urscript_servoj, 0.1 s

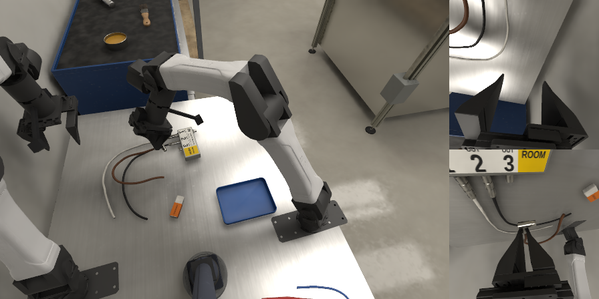R joints 42 39 66 63 57 -60, 367 58 73, -23 53 -82, -95 -30 7, 9. L joints 1 20 79 77 90 0, 397 296 128, 8 0 -100, 1 100 0, 75. Camera -90 -20 636, 56 -16 -81, -27 -96 0
servoj([0.7323, 0.6720, 1.1476, 1.1004, 0.9936, -1.0517]) # right
rq_move(223) # right
servoj([0.0146, 0.3515, 1.3723, 1.3415, 1.5743, 0.0040]) # left
rq_move(0) # left

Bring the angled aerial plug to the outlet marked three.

servoj([0.7323, 0.6721, 1.1526, 1.0978, 0.9937, -1.0536]) # right
rq_move(255) # right
